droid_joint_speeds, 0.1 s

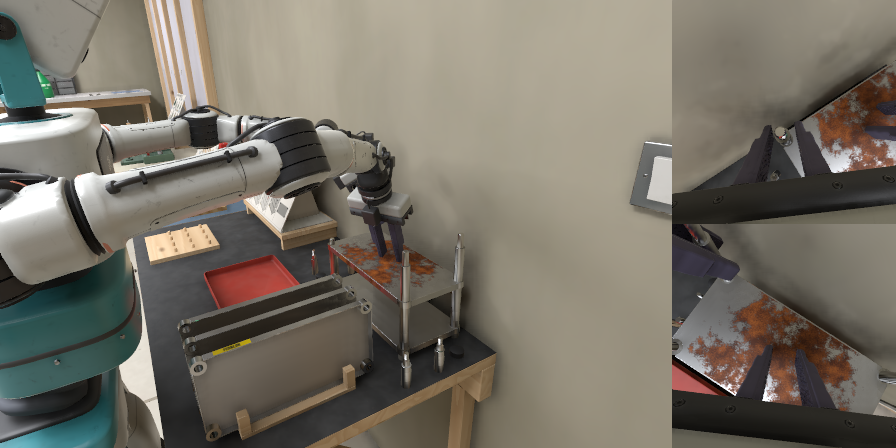R joints 97 -3 -118 47 108 -56 21, 658 20 159, 31 15 -94, 44 -90 0, 35. L joints 90 26 -96 58 88 -55 10, 719 167 188, 46 -20 -86, -40 -92 0, 34. Torso joints 384. Base. Camera 192 -678 582, 39 84 -38, 89 -44 -5

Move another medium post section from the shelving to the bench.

[0.00, 0.00, 0.00, 0.00, 0.00, 0.00, 0.00, 0.72, 0.00, 0.00, 0.00, 0.00, 0.00, 0.00, 0.00, 1.00, 0.000, 0.000, 0.000, 0.00]
